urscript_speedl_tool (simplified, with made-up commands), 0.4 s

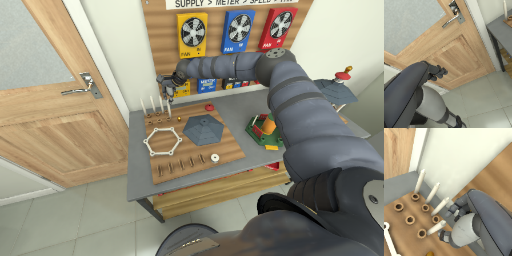R -124 462 590, -11 99 -9, -62 0 79, 15, tips 15 26 125, 15 68 126, 7 44 74, -10 40 66, -21 39 59. L -462 285 120, 0 100 0, 41 0 -91, 96, tips 15 12 123, 21 -106 124, 4 -106 125, -13 -107 122, -28 -104 102. Base. Camera 598, 0 76 65, 100 0 0

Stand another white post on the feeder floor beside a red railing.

right: speedl(in_tool([-0.005, 0.001, 0.029, 0.00, 0.00, 0.00]), a=5)
right: rq_move(245)
right: set_thumb([0.000, 0.018, 0.000])
right: set_index([0.003, -0.023, 0.000])
right: set_middle([0.000, 0.000, 0.000])
right: set_ring([0.000, 0.000, 0.000])
right: set_little([0.000, 0.000, 0.000])
left: speedl(in_tool([0.000, 0.000, 0.000, 0.00, 0.00, 0.00]), a=5)
left: rq_move(0)
left: set_thumb([0.000, 0.000, 0.000])
left: set_index([0.000, 0.000, 0.000])
left: set_middle([0.000, 0.000, 0.000])
left: set_ring([0.000, 0.000, 0.000])
left: set_little([0.000, 0.000, 0.000])
set_base([0.000, 0.000, 0.000])
